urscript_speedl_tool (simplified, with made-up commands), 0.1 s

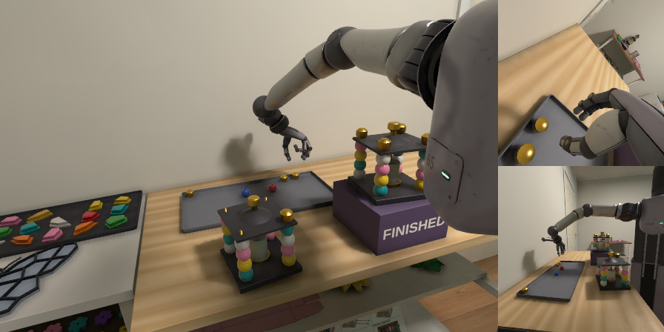R 129 327 898, 0 100 -1, 100 0 10, 35, tips 13 16 104, 20 63 105, 6 63 105, -8 34 55. Base. Camera 1239, -3 36 93, 100 9 0

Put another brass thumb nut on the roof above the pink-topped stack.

speedl(in_tool([0.022, 0.010, 0.059, -0.03, 0.00, 0.04]), a=5)
rq_move(145)
set_thumb([0.000, 0.000, 0.000])
set_index([0.000, 0.000, 0.000])
set_middle([0.000, 0.000, 0.000])
set_ring([0.000, 0.000, 0.000])
set_base([0.000, 0.000, 0.00])
